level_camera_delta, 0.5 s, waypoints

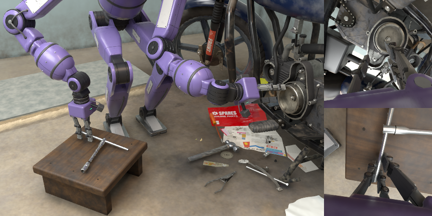R -321 824 1270, 2 100 -1, -41 0 -91, 9. L 424 574 1192, 92 14 36, -35 67 65, 51. Camera 998, 0 48 88, 100 0 0

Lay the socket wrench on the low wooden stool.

R500501499501500502525 L500500500500500499489
